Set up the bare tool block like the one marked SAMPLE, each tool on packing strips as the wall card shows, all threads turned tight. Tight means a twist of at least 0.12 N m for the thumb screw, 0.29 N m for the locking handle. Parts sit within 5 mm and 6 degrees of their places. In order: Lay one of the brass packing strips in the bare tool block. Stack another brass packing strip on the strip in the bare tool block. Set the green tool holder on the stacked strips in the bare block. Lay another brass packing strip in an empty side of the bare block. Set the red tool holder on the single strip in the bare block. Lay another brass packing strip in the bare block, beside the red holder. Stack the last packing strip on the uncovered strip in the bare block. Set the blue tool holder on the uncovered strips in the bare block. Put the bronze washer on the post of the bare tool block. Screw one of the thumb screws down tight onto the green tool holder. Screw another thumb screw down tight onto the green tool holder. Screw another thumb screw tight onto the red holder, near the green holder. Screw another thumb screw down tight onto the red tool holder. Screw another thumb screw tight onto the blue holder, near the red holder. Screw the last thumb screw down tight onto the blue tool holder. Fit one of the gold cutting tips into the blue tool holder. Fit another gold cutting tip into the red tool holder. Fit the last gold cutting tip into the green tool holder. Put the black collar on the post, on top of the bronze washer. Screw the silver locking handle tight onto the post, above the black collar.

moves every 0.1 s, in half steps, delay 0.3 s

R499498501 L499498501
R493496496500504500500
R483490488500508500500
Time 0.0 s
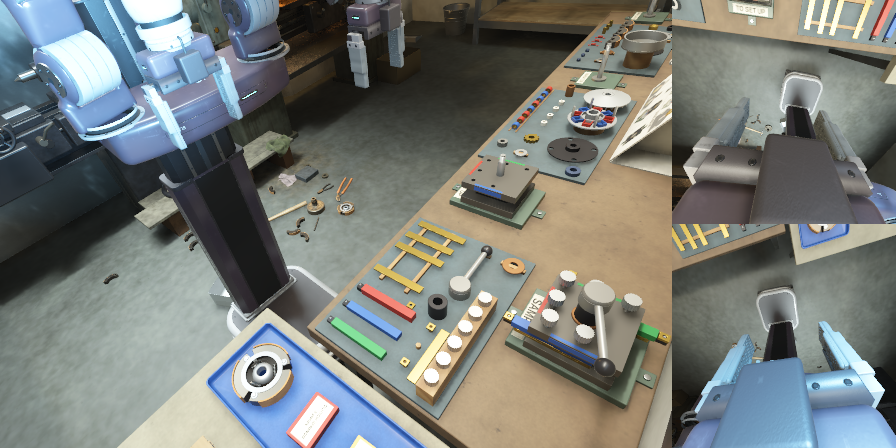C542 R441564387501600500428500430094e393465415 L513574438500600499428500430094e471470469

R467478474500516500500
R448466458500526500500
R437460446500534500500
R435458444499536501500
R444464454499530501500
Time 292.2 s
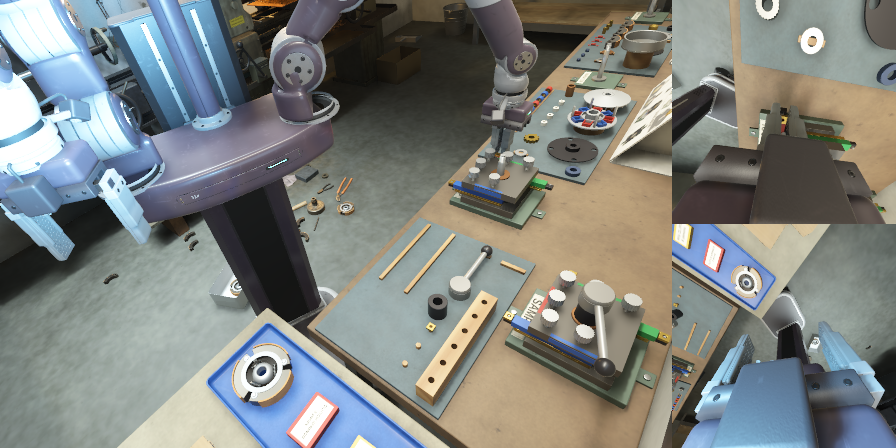C542 R415573336500600499401500488094e391484392 L581639450500600500574500433012e539526446

hold
hold
hold
L497498500500500500510
hold
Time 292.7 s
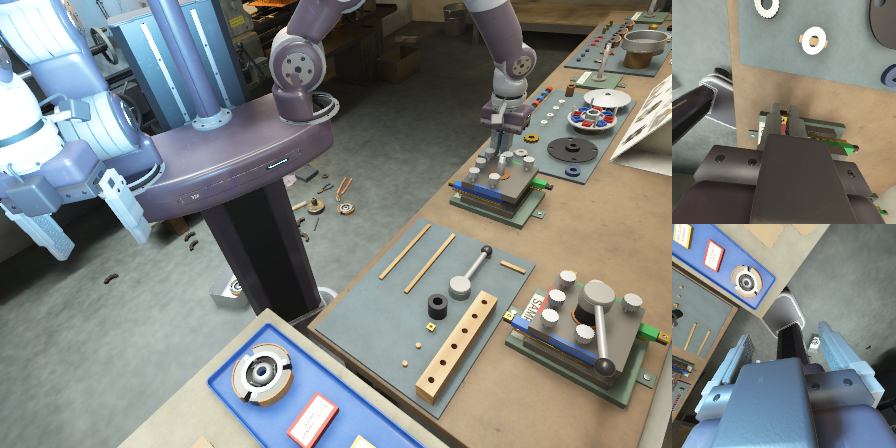C542 R415573336500600499401500488094e391484392 L581640450500600500574500433012e540527446

hold
L500498500
L500484500
L499456501
L493430493500506500500
L485418478500518500500
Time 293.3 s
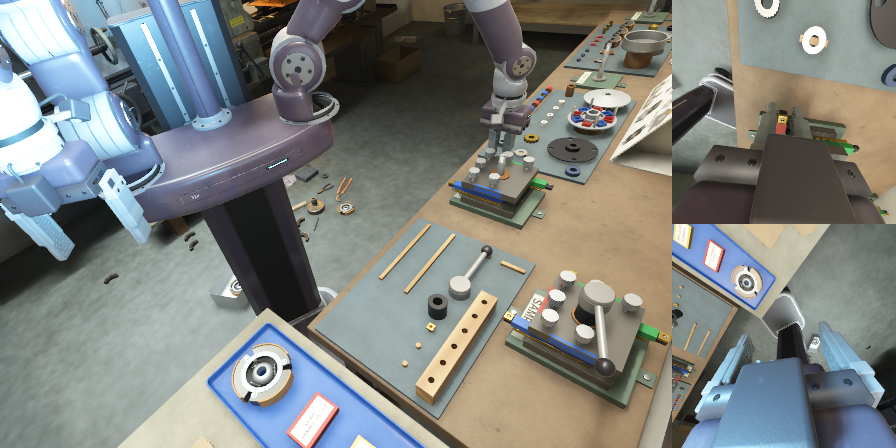C542 R415573336500600499401500488094e391484392 L581640450500600500574500433022e540527446

L471418453500538500500
L452428421499562501500
L440444400499582501500
L433460387499592501500
L430476384499594501506
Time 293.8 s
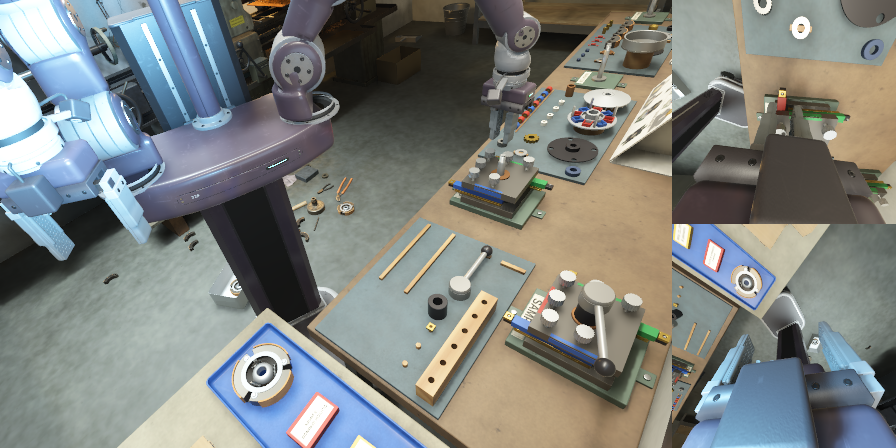C542 R415573336500600499401500488094e391484392 L579624445501600500564500423022e532514443

L429488383500596503500
L429502383500596503500
L430512381499596501500
L429522383497598503500
L429530383497598503500
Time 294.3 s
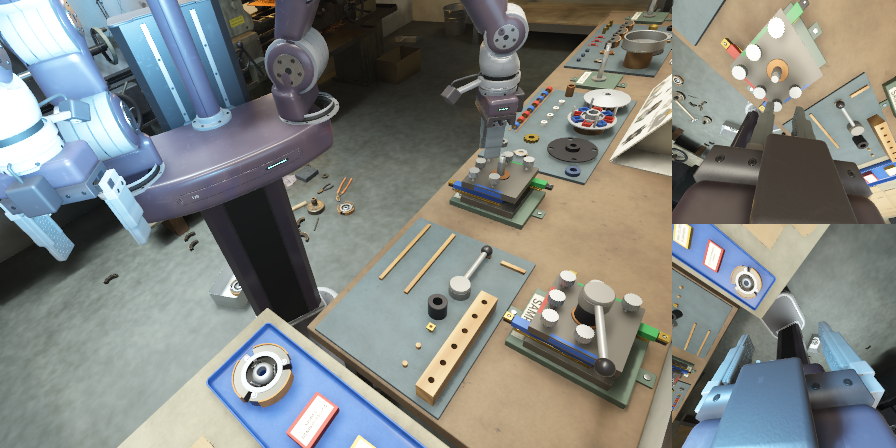C542 R415573336500600499401500488094e391484392 L562614416501600501487501401028e519504428

L429536383497596503500
L430540381499596501500
L429544383499596501500
L429546383497596503500
L432546385496594501500
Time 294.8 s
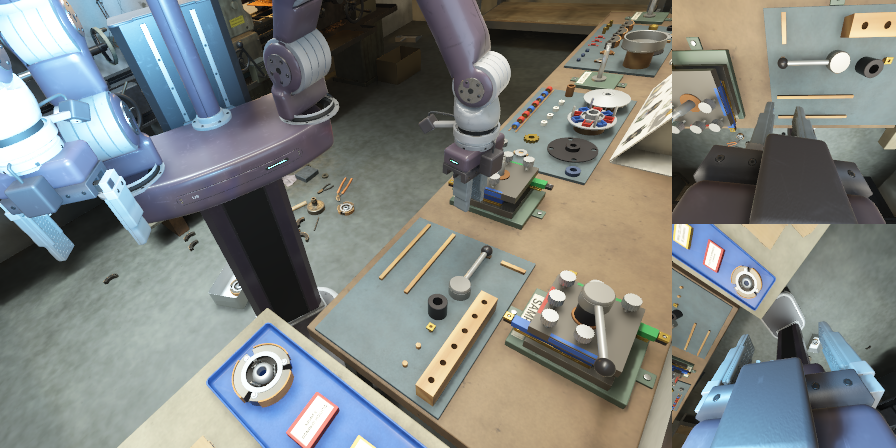C542 R415573335500600499401500488094e391484392 L542622381500600501410501455028e511509404

L434546391496590501500
L441544404497580503500
L452540421497566503500
L464534443497548500500
L477526464497532500500
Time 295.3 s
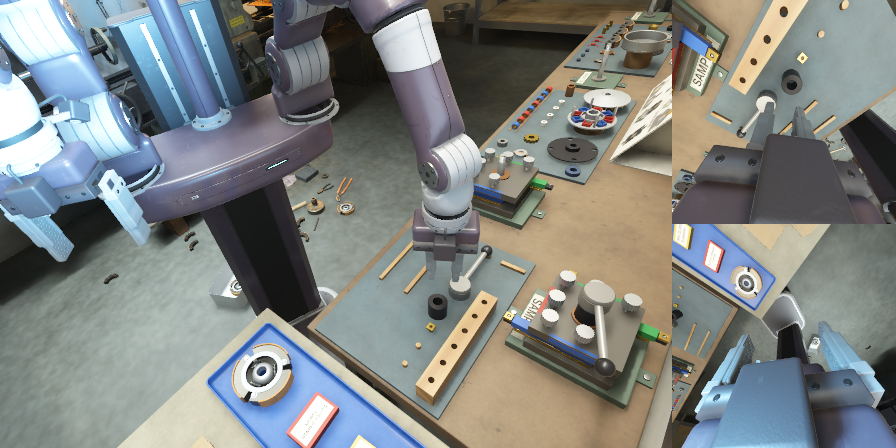C542 R415573335500600499401500488094e391484392 L527633353501600501405500531028e505519388

L486516480497518500500
hold
hold
hold
hold
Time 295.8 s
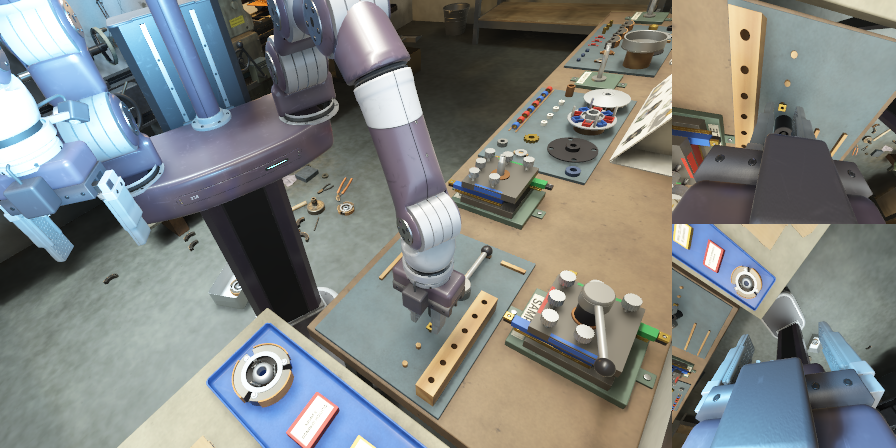C542 R415573335500600499401500488094e391484392 L518641339500600500425500566028e501529379

hold
L500500503
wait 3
L500510503
L501522504500502500500
L501524504
L501520501
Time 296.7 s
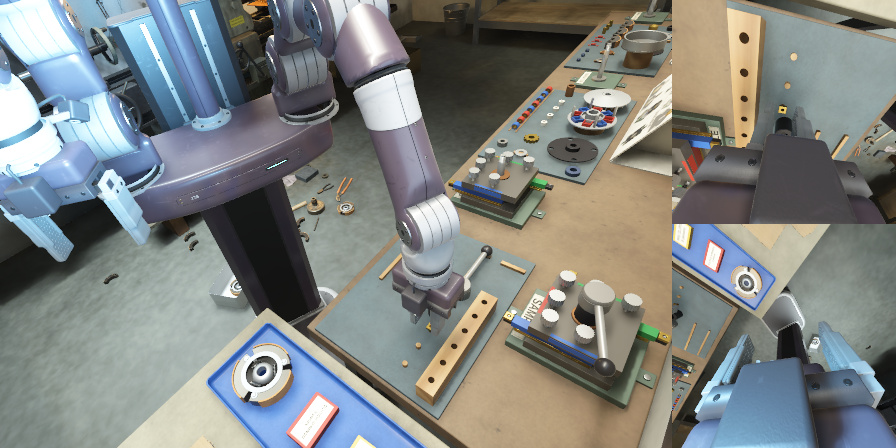C542 R415573335500600499401500488094e391484392 L518641339500600500425500566028e501529378

L499518501
L499512501
L499506501
L500502503500500500472
hold
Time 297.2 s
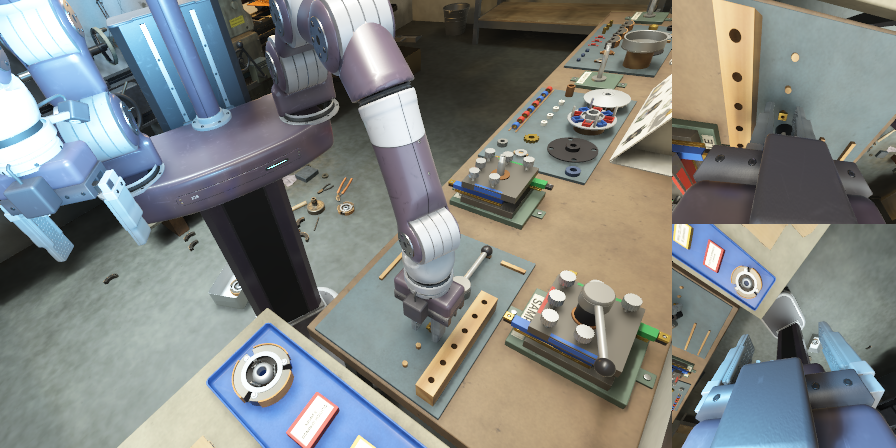C542 R415573335500600499401500488094e391484392 L519647339500600500425500567028e502534377

L500500500
hold
hold
hold
L499482501
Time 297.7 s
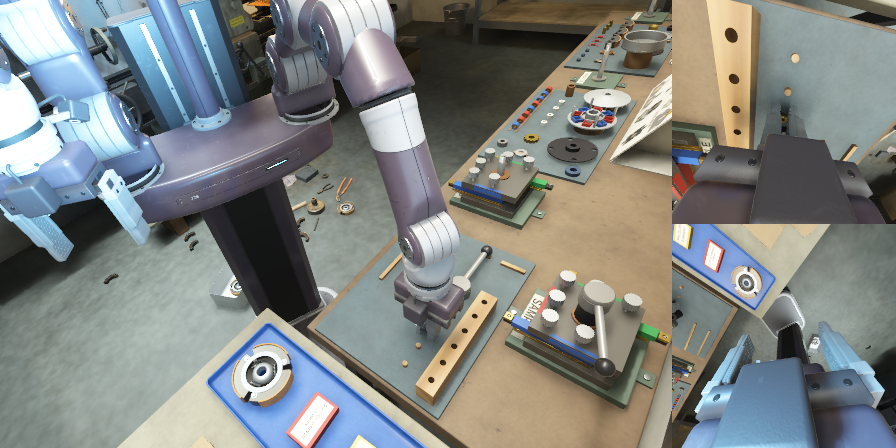C542 R415573335500600499401500488094e391484392 L519649339500600500425500567012e502535377

L501466504
L511454514500494500500
L526448527500484500500
L551450551500470500500
L575456569501458501500
L589462584501450501500
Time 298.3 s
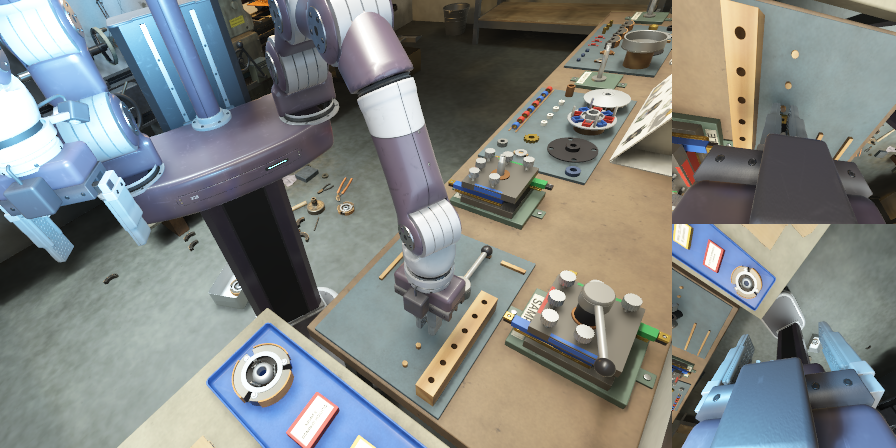C542 R415573335500600500401500488094e391484392 L520643340500600500424500565012e502530379

L594466590501448499500
L596472591501446499500
L596476591501446499500
L594482592501446499500
L597488592503446500500
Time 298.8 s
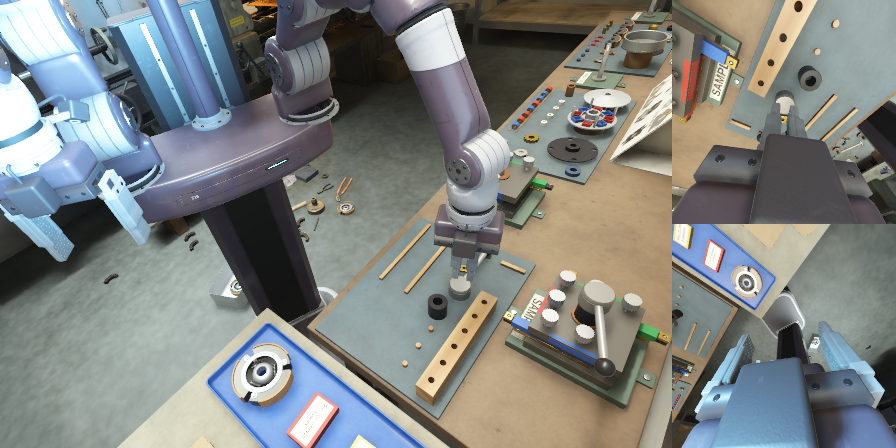C542 R415573335500600500401500488094e391484392 L539632358500600499405500532012e512520392

L597494592503446500500
L597498592501446499500
L597502592503444497500
L596506591503444497500
L592512587501448499500
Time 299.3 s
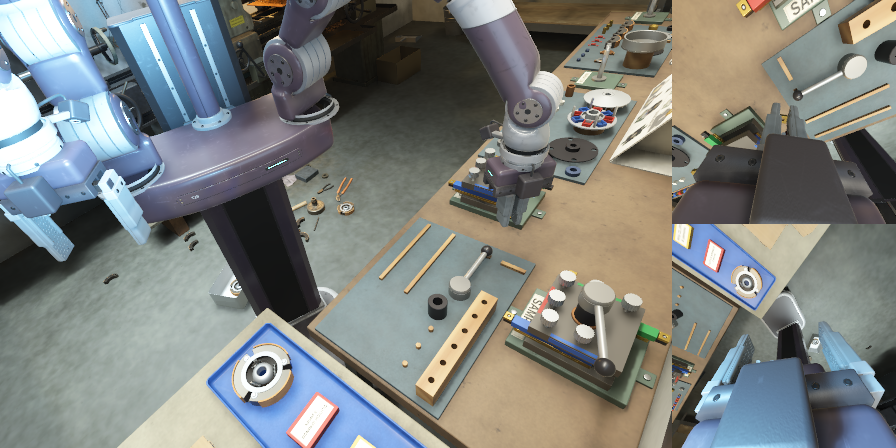C542 R415573335501600500401500488094e391484392 L565628383499600499401499483012e526519408

L586516581500452497500
L572520569500460497500
L557522553501468499500
L537522536501478499500
L521518522501486499500
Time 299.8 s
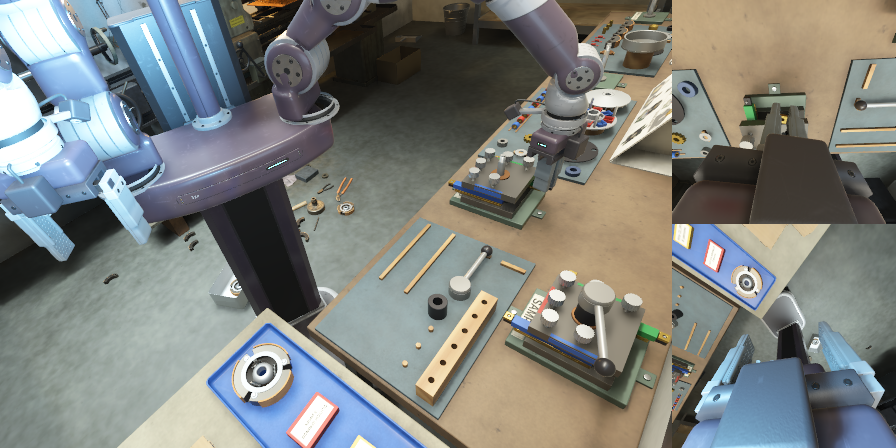C542 R416573336500600499401500488094e391484392 L592631408499600499423499436012e541530423

L510510510
L500502503500498497500
hold
hold
L499498501
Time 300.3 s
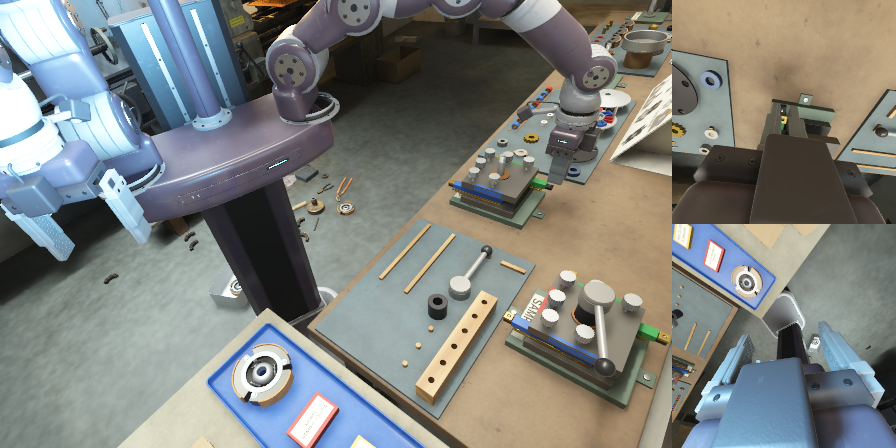C542 R416573335500600499401500488094e391484392 L600635415499600500433499425012e545537426

hold
L499502501
L499510501
L499514501500498500500
L499512501
